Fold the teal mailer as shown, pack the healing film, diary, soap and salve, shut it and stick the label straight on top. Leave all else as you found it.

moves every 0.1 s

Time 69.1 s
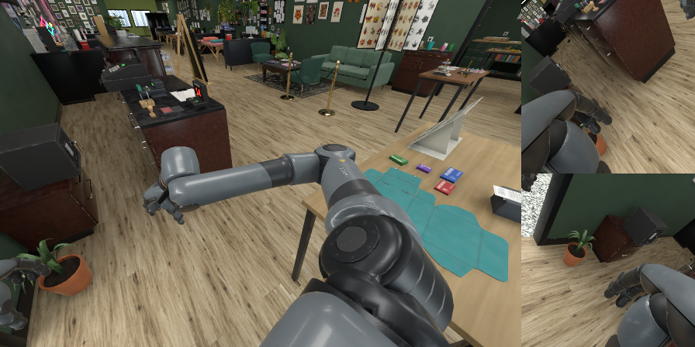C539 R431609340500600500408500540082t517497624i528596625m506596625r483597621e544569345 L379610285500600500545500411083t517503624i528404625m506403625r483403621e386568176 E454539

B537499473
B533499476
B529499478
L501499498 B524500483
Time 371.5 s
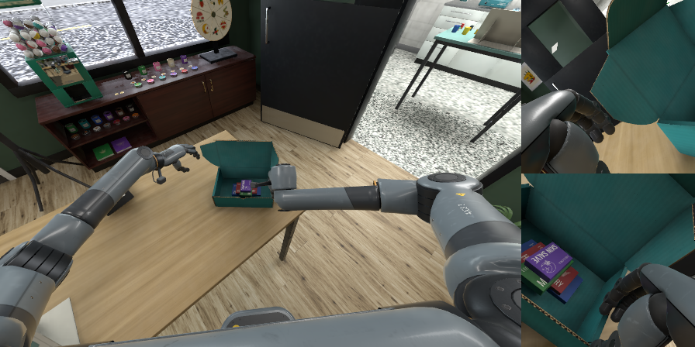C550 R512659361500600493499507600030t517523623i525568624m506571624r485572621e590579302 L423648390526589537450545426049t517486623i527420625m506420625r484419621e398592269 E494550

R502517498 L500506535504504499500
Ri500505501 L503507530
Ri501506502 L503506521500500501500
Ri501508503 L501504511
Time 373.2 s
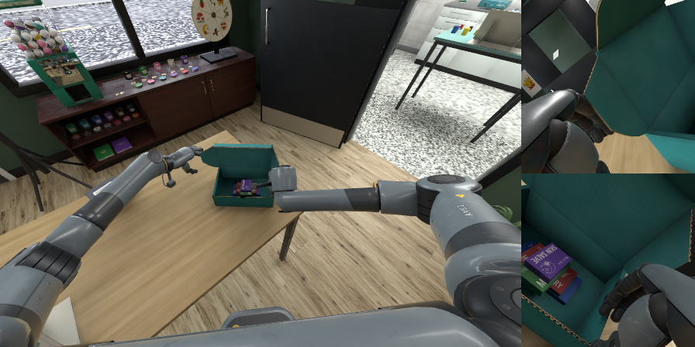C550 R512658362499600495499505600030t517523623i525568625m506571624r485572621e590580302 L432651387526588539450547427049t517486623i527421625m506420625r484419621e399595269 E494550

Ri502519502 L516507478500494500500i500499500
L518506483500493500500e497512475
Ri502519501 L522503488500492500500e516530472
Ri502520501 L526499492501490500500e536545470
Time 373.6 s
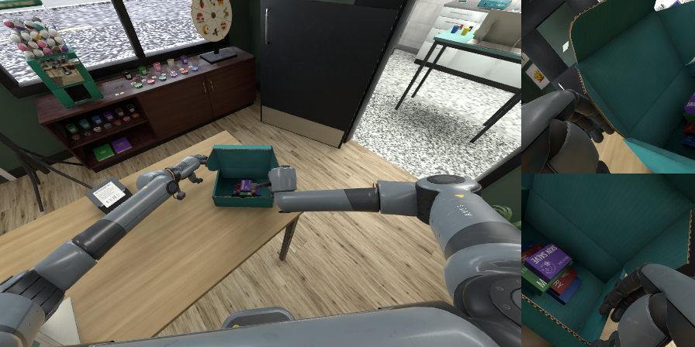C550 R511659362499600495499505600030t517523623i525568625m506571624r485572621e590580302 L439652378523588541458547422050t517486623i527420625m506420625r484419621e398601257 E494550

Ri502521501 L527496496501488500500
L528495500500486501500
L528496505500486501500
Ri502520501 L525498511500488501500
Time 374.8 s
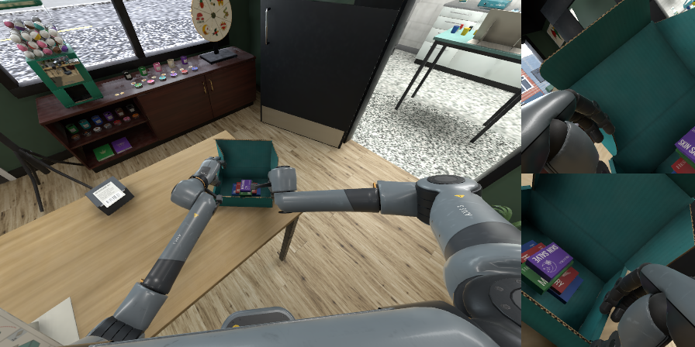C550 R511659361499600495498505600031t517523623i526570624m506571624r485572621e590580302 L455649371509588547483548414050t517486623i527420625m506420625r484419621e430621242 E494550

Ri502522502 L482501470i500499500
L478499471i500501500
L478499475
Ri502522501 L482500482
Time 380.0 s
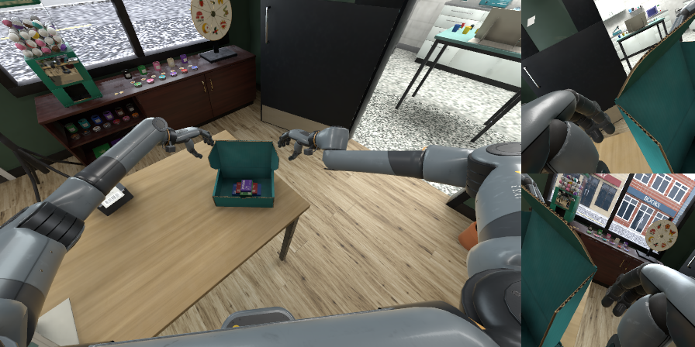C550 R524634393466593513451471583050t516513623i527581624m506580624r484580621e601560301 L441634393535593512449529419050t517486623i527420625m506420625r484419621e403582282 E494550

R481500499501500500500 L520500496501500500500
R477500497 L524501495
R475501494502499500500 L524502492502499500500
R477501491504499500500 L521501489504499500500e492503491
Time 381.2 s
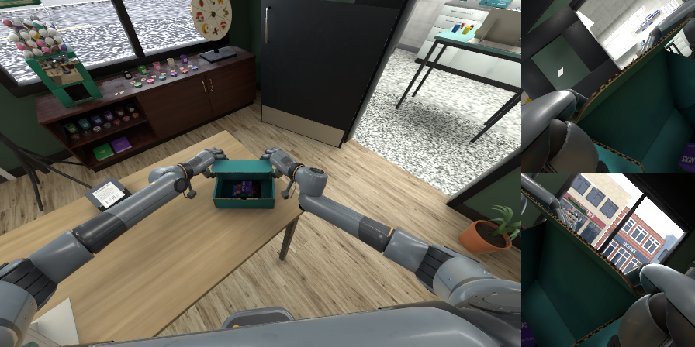C550 R508642376466581547451442565051t516513623i527580624m506580624r484580621e594604274 L457643376535581547450559436051t516487624i527419625m506420625r484419621e394594261 E494550

R498517487515500500500 L499521485514500499500e483469512
R499520488516500500500 L494523487514499500500i500503500e491481509
R500519490514500500500 L496522489513500500500e501499502
R500516491511500500500 L498517491510500500500i500505499e504506499
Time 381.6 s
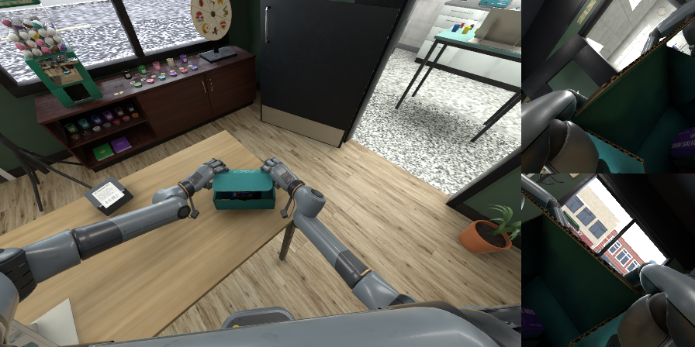C550 R509650372466570563451430551050t517513623i527580624m506580624r484580621e574620253 L456650371535569563450571450051t517486624i527418625m506420625r484419621e390587264 E494550

R499510495507500500500 L499511494506500500500e504505500
Lt501499499i499506499e502503500
L499503501501500501500
hold
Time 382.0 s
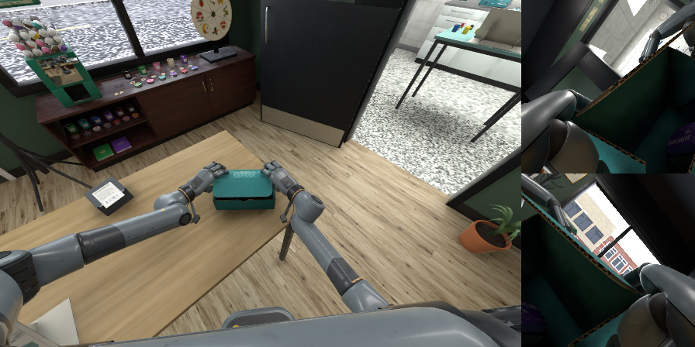C550 R508652371466567566451428548050t518513623i527580624m506580624r484580621e567622248 L456652370535567566450573453051t517487623i527419624m506420625r484419621e391588263 E494550

R499500499t500501500 Li499506500
R501498499t499495501i501506500m500506500r499506500 L496501501
R504494500t499488500i501511500m500511500r499511500 L491500501
R507486499t500481499i501515500m500516500r499515500 L484499502499501501500t500499500
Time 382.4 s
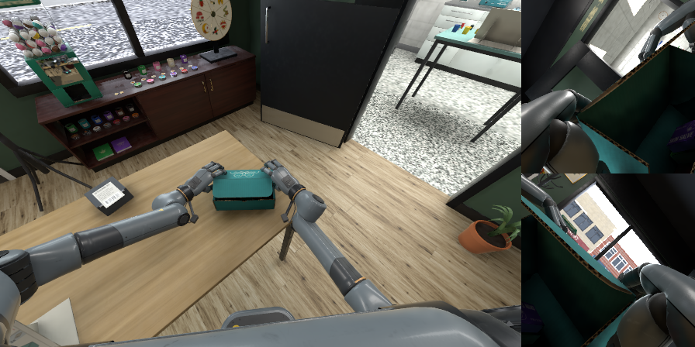C550 R510650371466567566451428548067t516505624i527588624m506589625r484589621e568622248 L454652370535567565450572453050t517486623i526421624m506420625r484419621e391588263 E494550

R509476497t501480498i501513500m500514500r499513500 L479497502498503501500
R508468495499501500500t500490499r499509500 L477498500497507502500i500504500
R503462493497502500500t500499500i500504500 L478502496494513503500t499500500
R497466493493504499500t500503501r500501500e548477521 L479505493491520504500i500502500
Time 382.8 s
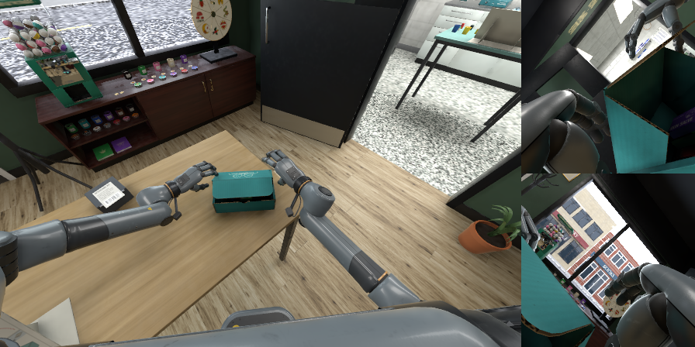C550 R512635369468570564451430552091t517492623i528600624m506600625r483600621e582618250 L445651369542572555441568457049t517486623i526422625m506420625r484419621e388579268 E494550

R491477493487507498500e549468536 L480508492489524505500i500502500
R488486494483510497500e538465545 L482510491488526506500
R486495493479511496500e520470546 L486512490488526506500i500502500
R484498493478512495500e502480543 L494514492490523505500
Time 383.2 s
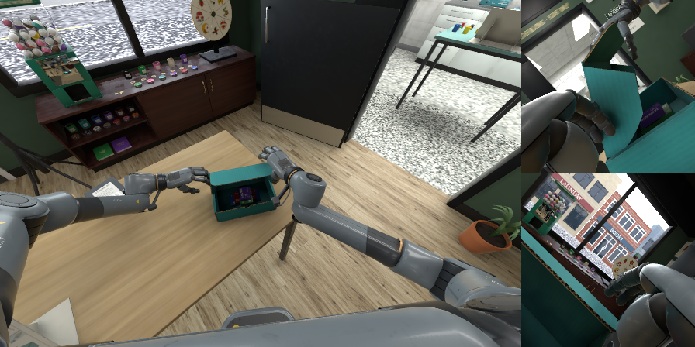C550 R506630365480586547459449575090t517493624i528600625m506600625r483600621e597604267 L439656363551583524422556472048t516486623i526423625m506420625r484419621e395571282 E494550

R483498492477513495500e488489539 L504516495493517503500i500498500
R483497492477513495500 L511518497496510502500i500497500
R483496493478512495500 L513520499498504501500
R483496494478512495500 L510518501
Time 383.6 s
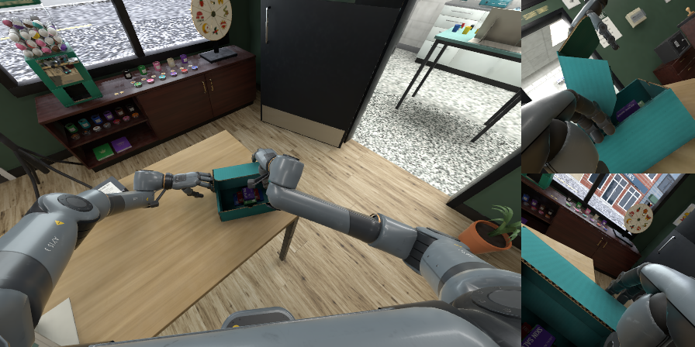C550 R500630362491597522471476593090t517493624i528600625m506600625r483600621e589602282 L442663362552585513418553480049t516486623i526421625m506420624r484419621e408581287 E494550

R483497495478512495500 L505513500
R483498495478512495500 L502507501
R484499495479513495500
R486502496482511496500e467494519 L501501500
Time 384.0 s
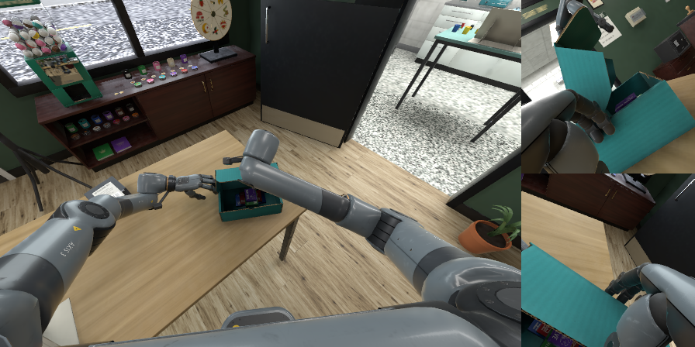C550 R493629358499599490488510599090t517493624i528600625m506601624r483600621e572601293 L444667362552585513418553479049t516486623i527421625m506420624r484419621e413587287 E494550

R487508499486508497500
R489515501491505498500r500499500
R492522504t501504502m500497501
R494525505t502507502r500496501 L500501501500501500500
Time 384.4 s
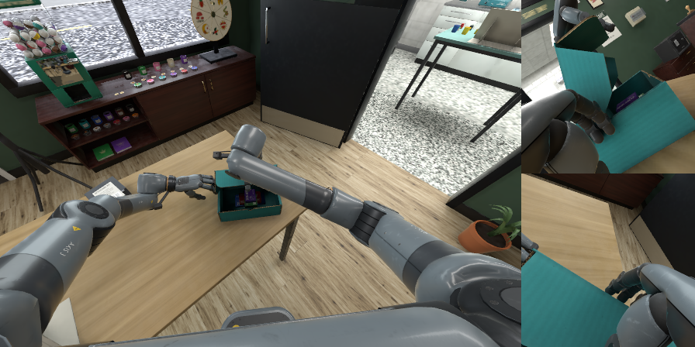C550 R488633358501597477497523597096t515486621i529601624m506603624r482603620e563600297 L444667362551585513418553479049t516486623i527421625m506421624r484419621e413587287 E494550

R496523504498500500500t502510503i500498501m500495501
R498517502t502508503i499493502m500495501
Rt501505502
R500507498 Lm500498501
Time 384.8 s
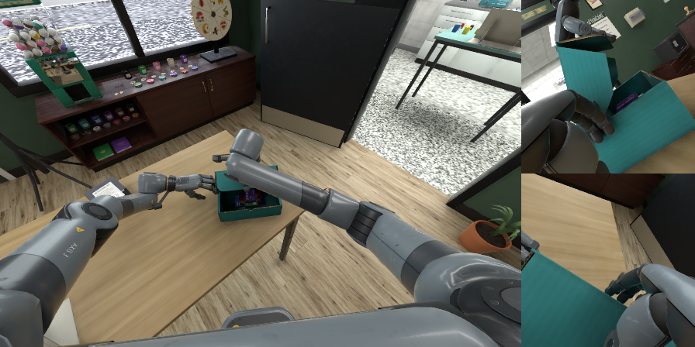C550 R487638360501597477497523597095t516489622i528600625m506602624r482602621e562600297 L444667362552585513418553480049t516486623i527421625m506420624r484419621e414587287 E494550

Rt500504501
Rm500498501r500498500
L499499499
Rt500508502i500494500m500495500 L497495496500499500500m500499500
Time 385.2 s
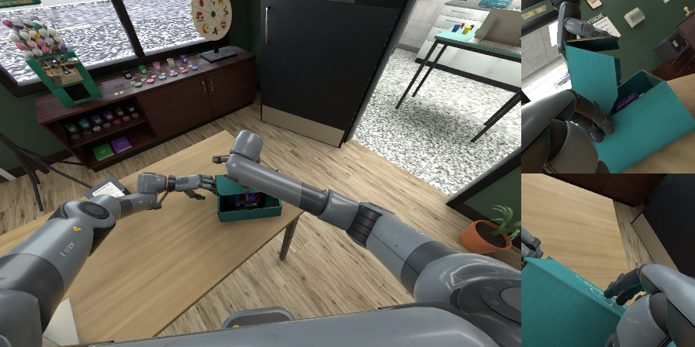C550 R487639359501597476497524597092t516490623i528596626m506600625r483600621e562600296 L443667361552585513418553480050t516486623i527421625m506419625r484419621e413587287 E494550

Rr500498500 L497491489500498500500
R501501500t500507502i500496500 L499488481500497500500m500501499
Rt500508502i500495500m500497500 L503488474500496500500
Rr500498500 L508489469500495500500
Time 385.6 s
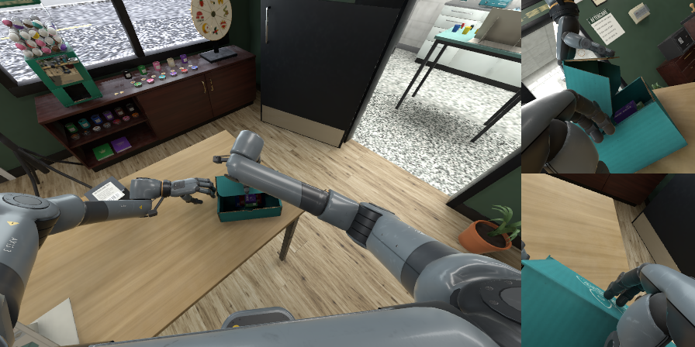C550 R487640359501597475497525597086t516493623i528594625m506597625r483598621e562600296 L444662353550585516419553475049t516486623i527421625m506420624r484419621e398574283 E494550

Rt499506501i500496500 L512493469500495499500
Rt499504501i500498500 L513499473500496499500e482490483
Rt500502500r500499500 L512505481500497499500e491497490
Rt501501500i501499500 L509510490
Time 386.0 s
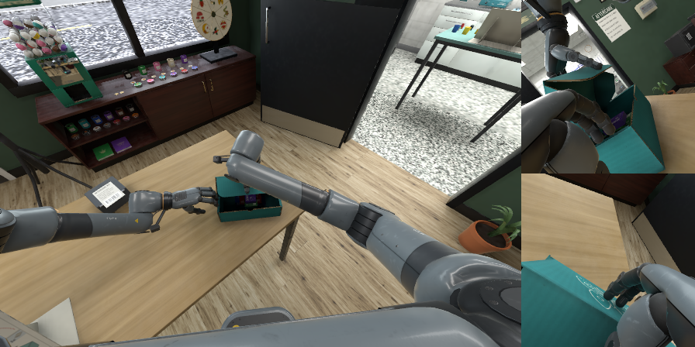C550 R487639359501597475497525597085t515493623i528593625m506596625r483596621e562600297 L449662343550585519421553471049t516486623i527421625m506420624r484419621e389568275 E494550

L505512496499499500500
Rt501502501r500499500 L503511499
Rt501502501 L502511499
Rm499500500 Lm500500502
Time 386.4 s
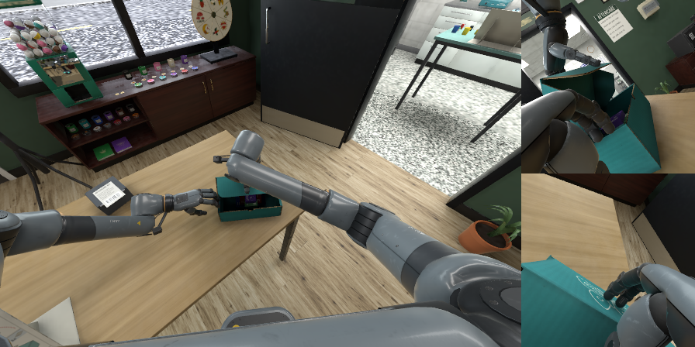C550 R487639359501597475497525597087t515491623i528593625m506596625r483595621e562600297 L449664344551584520422555470051t516486623i527419625m506419623r484419621e389571276 E494550

R500502502r500499500
Lm500501503
Li500502500
Rt501506502i500498501m500499500r500499500 L503510499498501501500m500502503
R500501501502499501500t501509502i500497501m500498500r500498500 L503511500499501499500i500503500
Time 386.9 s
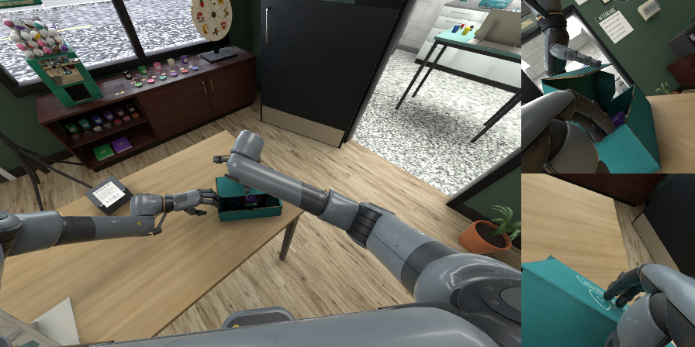C550 R487639359501597475497525597087t515491623i528593625m506596625r483595621e562601297 L449663344551583521422555471051t516486623i527419625m506419624r484419621e389571276 E494550

R499501500503498501500t501508502 L503512500499500496500
R499502499504497500500i500497500r500498500 L503513499498500494500
R499502498505496500500i500496500m500498500 L503513500499501493500
R499502498506496500500m500499500r500498500 L504513500499501492500i500502500m500502502
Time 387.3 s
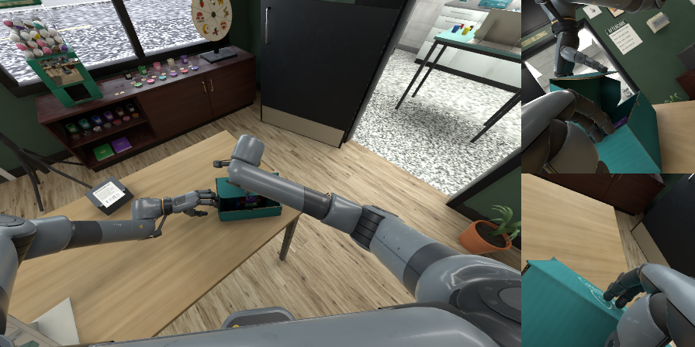C550 R487639358501598482492518598082t515494624i528591625m506594625r483592621e565602296 L449664344561576522429565472050t516486623i527420625m506419625r484419621e392577275 E494550

R500502497507496501500t501505501i500496500m500499500 L504512500498501493500
R500503496508496501500r500498500 L505511500498501495500
R501505497510497501500t501505501m500499500 L505510500498500498500m500504501
R501506496512499502500m500499500r500498500
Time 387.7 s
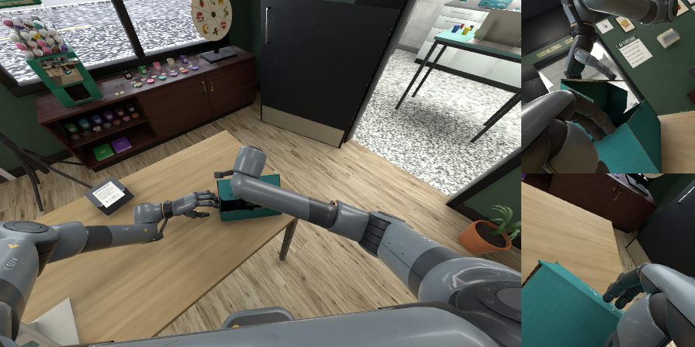C550 R486640357501600495487506599078t515496624i527588625m506593625r484590621e569603292 L449666343569568523437573473051t516486623i527420625m506416626r484419621e396583275 E494550

R501507495513500502500i500498500 L503508501498501502500m500507500
R501508495514500502500t501506501m500499500e513505488
R501508497514500502500m500499500r500498500 Lm500508499
R501509498513500502500m500499500 Lm500509499
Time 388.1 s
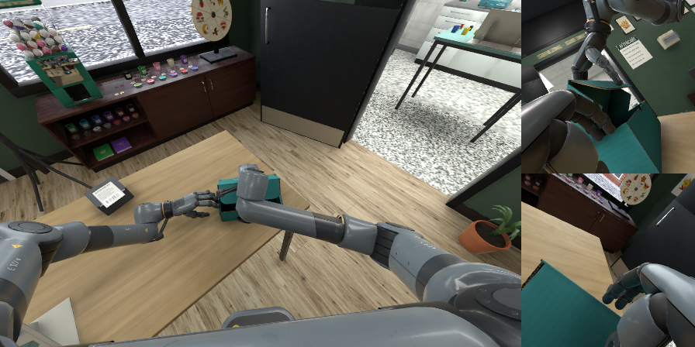C550 R487642355499599512487488598075t515498624i527587625m506592625r484589621e574606288 L449666344570568523437573474051t516486623i527420625m506416626r484419621e396584276 E494550

R500509498513500502500t502505500m500499500
R500509498512500502500i500499500m500499500r500498500 Lm500510499
R501508498511500502500m500499500
R501508499511500502500t501504500i500498500m500498500 Lm500511498
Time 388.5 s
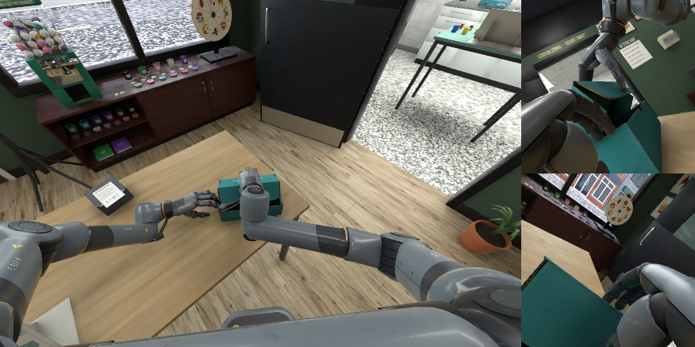C550 R487644354496595530487470594072t516500624i527586625m506591625r484587621e577608283 L449666344570568523437573474051t516486623i527420625m506417625r484419621e396584276 E494550

R500508500509500501500t501505500i500498500m500498500r500499500
R500505501505500501500i500498500m500497500r500499500 Lm500512498
Rt501505501i500497500m500497500r500499500 L502508500
Rt501505500i500497500m500497500r500499500 Lm500512498
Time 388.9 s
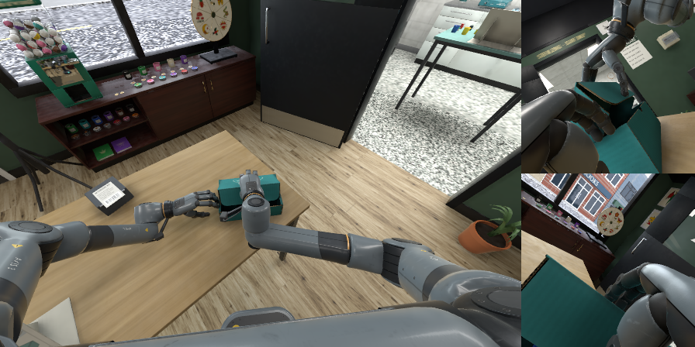C550 R487646353494592539487460591066t516503624i527583625m506588625r484585621e578609281 L450666344570568523437573474050t516486623i527421625m506418625r484419621e396584276 E494550

R500501502t501505500i500497500 L500501502500500500500
Rt501505500m500498500r500499500 Lm500513498
Rt501506500i500497500m500497500 Li500499500
R500501501500500500500i500496500r500499500 Lm500495501
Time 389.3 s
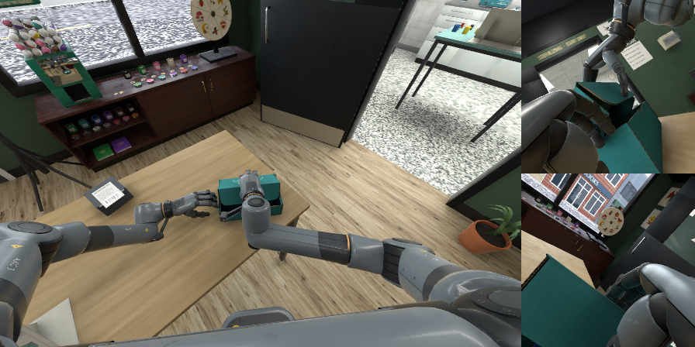C550 R487646352494592539487460591063t516505624i527582625m506586625r484584621e578609280 L450665343570567523438574474045t516486623i526421625m506429623r484419621e396584275 E494550

Rt501506500m500498500 Lm500491501
Ri500495500m500498500r500499500 Lm500492501
R500502501501500500500t501506500 L501503500499500501500
R499503501503500500500i500494499r500499500 L502506500498500502500
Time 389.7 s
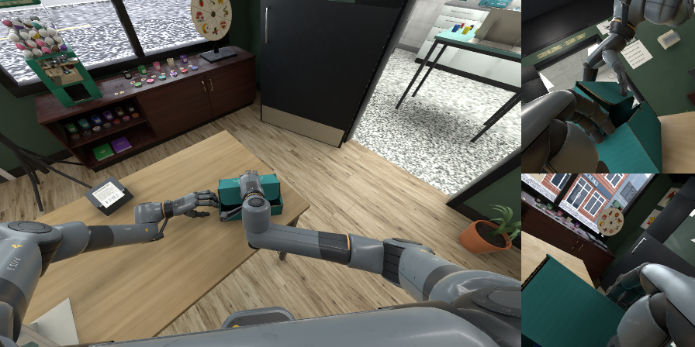C550 R487646353494592540487460591060t516506624i527582625m506583625r484584621e578609280 L450666343570568522437573473049t516486623i527420625m506421624r484419621e396584275 E494550

R499503501 L503507500
R499503501 L503506500499500502500
Li500503501
Li500504501
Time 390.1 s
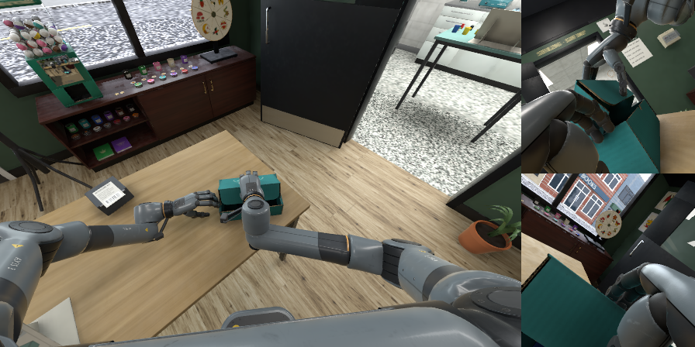C550 R487646353494591542488458590058t516507624i527581624m506583625r484583621e578609280 L449666343569569522437572472051t516486623i527417625m506421624r484419621e396584275 E494550

hold
R500501501t502507500i500495500m500498500r500499500 L505506500i499505500
R500502501501500500500 Li499506500
R500502502 L505507500
Rt501506500r500499500 L505508500i499506500
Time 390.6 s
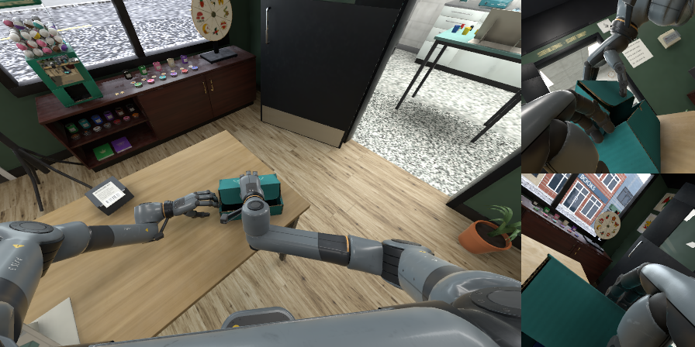C550 R487647353495590543488457589057t516508624i527580625m506582625r484582621e578610280 L450666344570568522437573472050t516486623i527418625m506421624r484419621e397584276 E494550

R500503502501499501500 L505509501i499507500
R500504502502499501500 L505509500
R500506502503499500500t501507500i500494500m500497500r500499500 L505509500i499508500
R500507501503499500500 Li499509500
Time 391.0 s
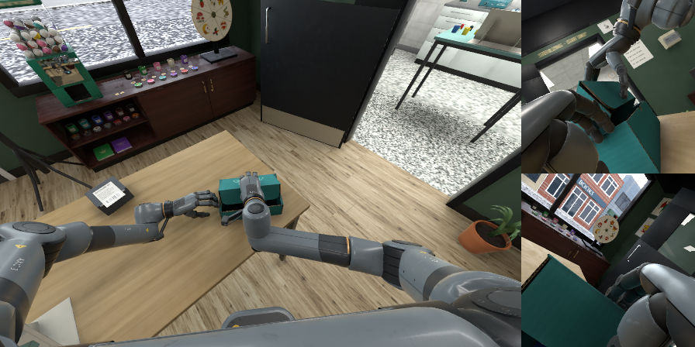C550 R487648353494588546487453587055t516508623i526579625m506580625r484581621e578610280 L449666344570568522438573473051t516486623i527417625m506421624r484419621e397585276 E494550

R501506500503500501500
R501506500503500501500
Li499510499
Li499511499
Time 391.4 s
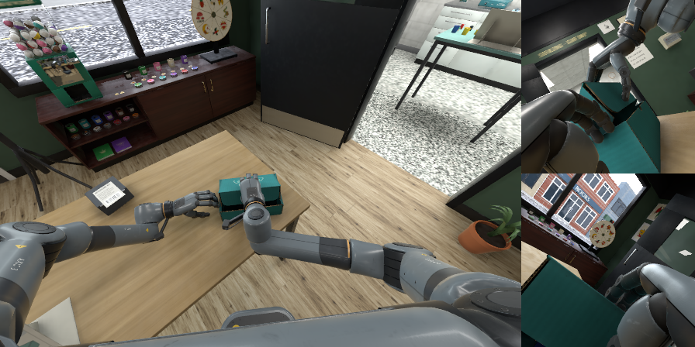C550 R487649353493587549487450586054t516509624i526578625m506580625r484581621e579610279 L450666344570568522438573473051t516486623i527417625m506421624r484419621e397585276 E494550

hold
Li499512499
Li499512500
R501505502501500500500
R501507500504500501500 Li499513500
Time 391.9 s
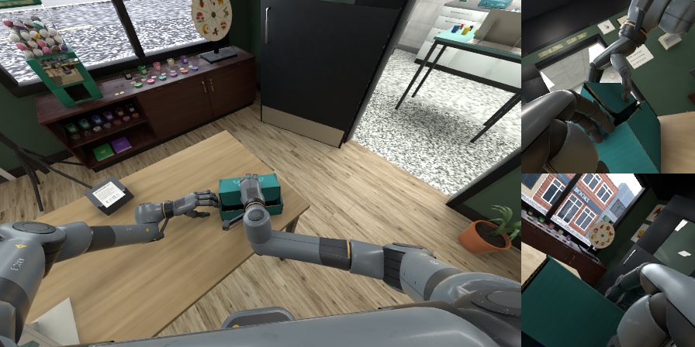C550 R487649353492586551488448585053t516509624i526578625m506580625r484581621e579610279 L450666344570568522438573473050t516486623i527418625m506421624r484419621e397585276 E494550

R501510498505500501500
R502511497504500500500
R502509497498500499500 Li499513499
R502506496490500499500t499505500m500499499r500499500 Li499514499
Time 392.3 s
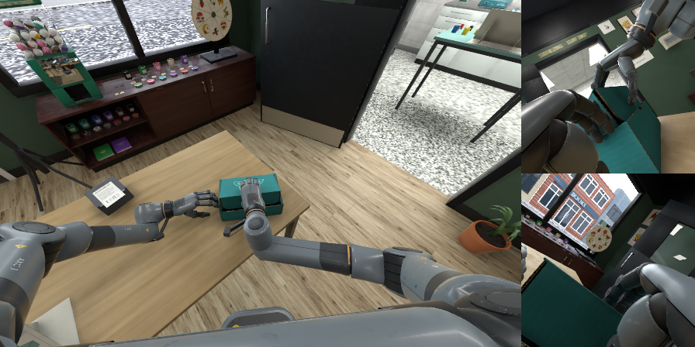C550 R487652351493585552488448584052t516510624i526578625m506580625r484581621e579611277 L450666344570568522438573473050t516486623i527418625m506421624r484419621e397585276 E494550

R502503496484500498500e501498503
R502502497482500497500e499497506
R501502498481500497500t502506500i499493499m500497500 Li499514498
R501502498481500497500m500496500r500499500 Li499515498
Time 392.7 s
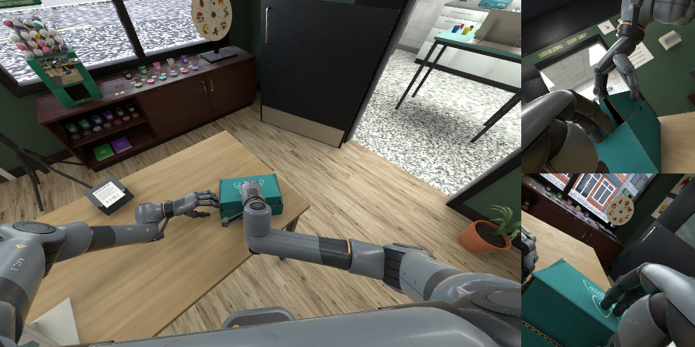C550 R488653348496596528486472595045t516516624i526576625m506579624r484580621e578610278 L450666344570568522438574473050t516486623i527419625m506421624r484419621e397585276 E494550

R501503499481500497500t501504499i499493499m500495500
R501506500481500497500 L504510500
R500508501483500497500t500499500i500503500m500500501r500497500e493496512
R500506501i500505501
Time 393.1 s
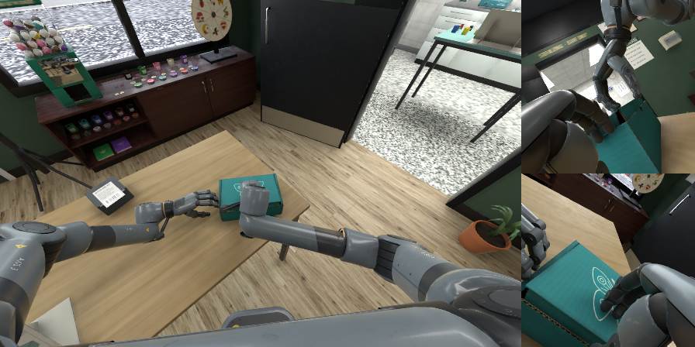C550 R488655346499600505485495599039t517518623i526573624m506576624r485579621e575609282 L450666344570568522438574473050t516486623i527419625m506421624r484419621e397585276 E494550

R501503502497500500500 Li499515498
Ri500501500m500501500
hold
R500501502 L500501502500500500500
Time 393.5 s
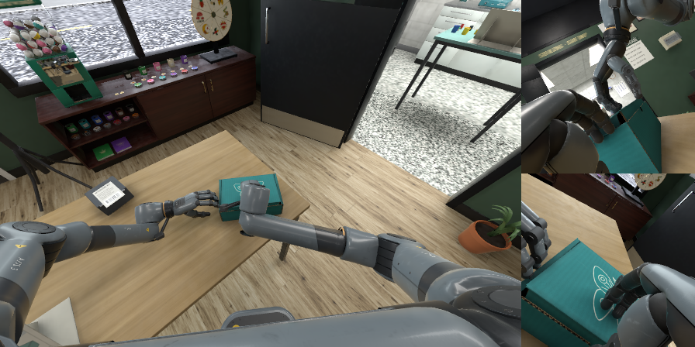C550 R488655346499600502485498599043t517517623i526576625m506576624r485577621e575609283 L450666344571567522438574473049t516486623i527420624m506421624r484419621e397584276 E494550

Li499515499
hold
hold
Li499509499
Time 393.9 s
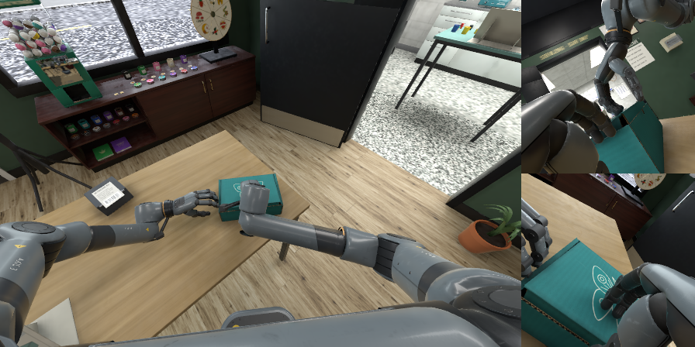C550 R488655346499600502485498599043t517517623i526576625m506577625r485577621e574609283 L450665344571566522439575473047t516486623i526424625m506421624r484419621e397584276 E494550

R500501501
R500503501497500500500 L500506500499500502500i499508499
R501507501492500499500 L502510499499500504500i499507499
R501510501489500498500 L503513498499500505500i499507499
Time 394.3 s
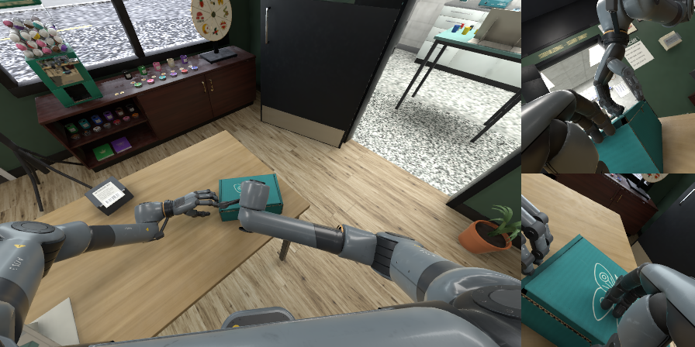C550 R488657346500600495485505599044t517517623i526576625m506577625r485577621e574609284 L450666344570568522438573473049t516486623i526421625m506421624r484419621e397584276 E494550

R500510501490500498500 Li499508499
R500504501493500499500m500499500 L503508499
R501495501 L500501498
R504485501 L496492498498499504500
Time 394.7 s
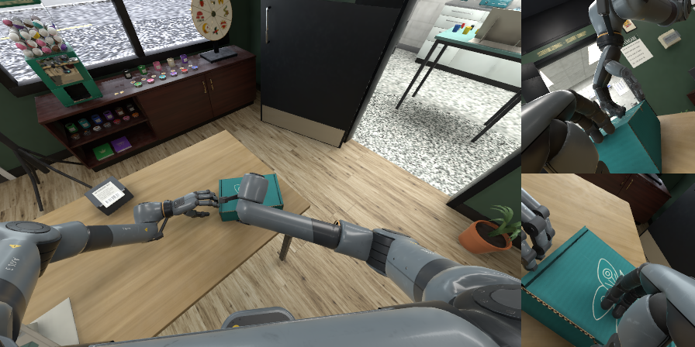C550 R488656345502599487486514598043t517517623i526577625m506577625r485577621e571608284 L449665343569569521437572472049t516486623i526421625m506421624r484419621e396583274 E494550

R508476501 L491481499498496505500
R513473499 L487472500496491507500i500501499
R521477497 L488468501493485511500i501493500
R530481498499500500500e525492496 L491467504492480514500i501492501
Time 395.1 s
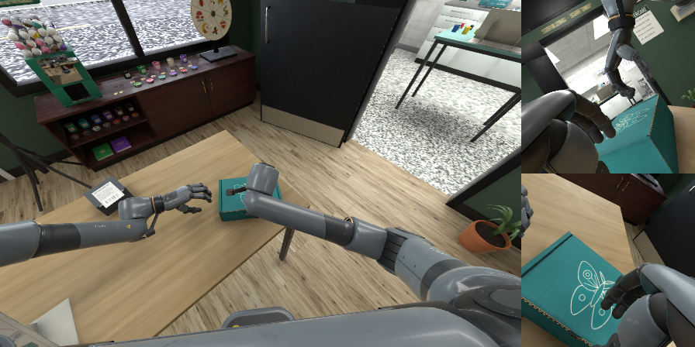C550 R494647345502599487486513598043t517517623i526577625m506577625r485577621e577606284 L445656343558577525434563458046t516486623i526426624m506420624r484419621e385569268 E494550

R535483499e528490494 L494468506491478516500i501494501
R532486499e525492493 L496473505490480515500
R522491499 L498482502493487511500e490491478
R513494499 L500490500495492507500
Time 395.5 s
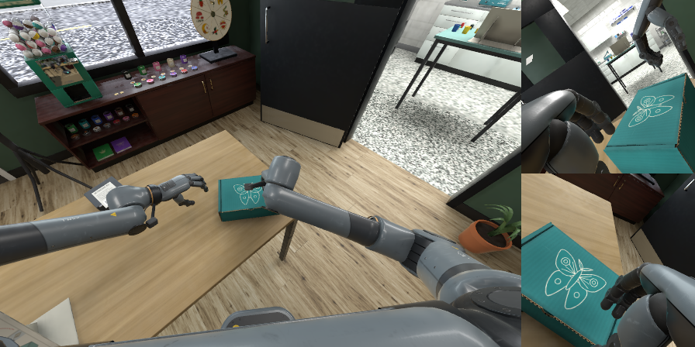C550 R507640345501599486485514598043t517517623i526577625m506577625r485577621e587603282 L441644346532591527439541432049t516486623i527420625m506420624r484419621e376559256 E494550

R510495500500500499500 L501491502496493506500
R511495500 L499491502497493506500
R512495499 L495489503497492506500
R514495499 L496487504497491506500
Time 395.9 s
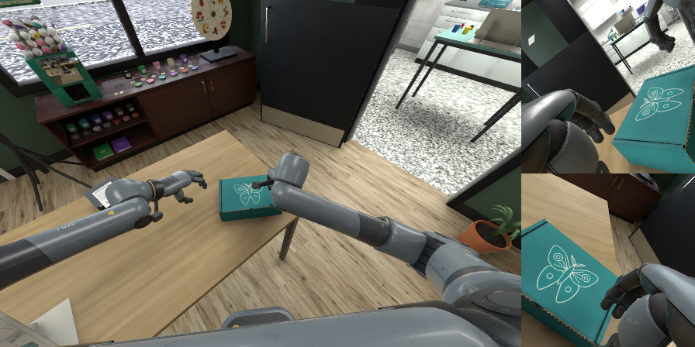C550 R512638345502599486486514598043t517517623i526577625m506577625r485577621e592602280 L440641346523594524443533425049t516486623i527420625m506420624r484419621e376571244 E494550

R515494500 L497487505496490507500
R511495500 L498490504497492506500
hold
hold
